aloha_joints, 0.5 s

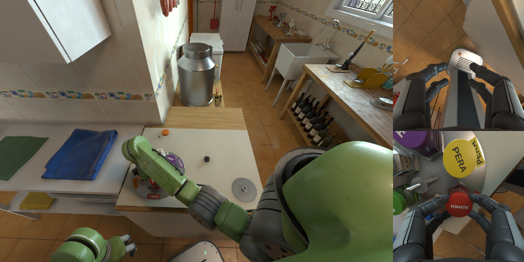R joints -29 -4 60 54 125 141 -30, 474 17 101, 0 0 -100, -100 -7 0, 33, tips 19 -22 146, 18 26 146, -18 25 146, -18 -22 145. L joints -3 -60 52 121 119 149 -127, 244 189 98, 0 0 -100, 36 -93 0, 40, tips 18 28 147, 18 -28 146, -18 -28 146, -18 28 147. Torso joints 801. Base. Camera 104 -35 777, 60 -30 -74, -45 -89 0
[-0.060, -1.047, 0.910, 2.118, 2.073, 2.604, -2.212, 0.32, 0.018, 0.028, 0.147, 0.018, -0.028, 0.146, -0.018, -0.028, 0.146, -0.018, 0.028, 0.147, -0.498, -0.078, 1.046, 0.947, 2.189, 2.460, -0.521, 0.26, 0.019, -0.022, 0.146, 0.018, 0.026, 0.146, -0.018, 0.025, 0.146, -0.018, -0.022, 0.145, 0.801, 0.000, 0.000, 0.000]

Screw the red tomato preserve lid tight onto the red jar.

[-0.059, -1.047, 0.910, 2.118, 2.073, 2.604, -2.212, 0.31, 0.018, 0.028, 0.147, 0.018, -0.028, 0.147, -0.018, -0.028, 0.147, -0.018, 0.028, 0.147, -0.495, 0.004, 0.845, 1.121, 2.088, 2.592, 0.421, 0.14, 0.017, 0.000, 0.137, 0.021, -0.005, 0.134, -0.015, -0.006, 0.133, -0.015, 0.007, 0.133, 0.801, 0.000, 0.000, 0.000]
